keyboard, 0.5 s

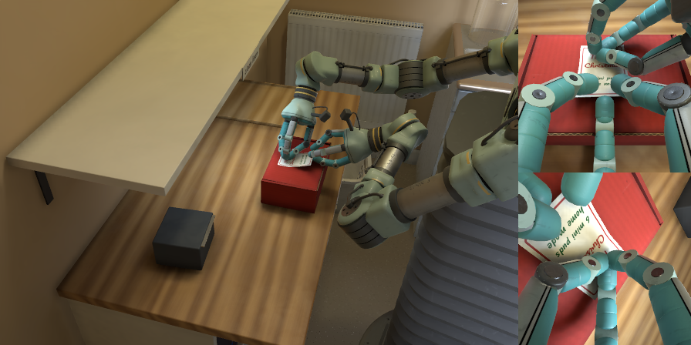R 83 793 1036, -27 74 -62, -94 -34 1, 0, tips 0 -4 146, 6 6 148, -6 6 147. L 152 773 1016, -86 45 24, 2 -44 90, 14, tips 0 15 147, 13 -7 147, -12 -7 146. Base. Camera 886, 0 64 77, 100 -1 0

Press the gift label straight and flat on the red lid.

L> d5 f1 s1
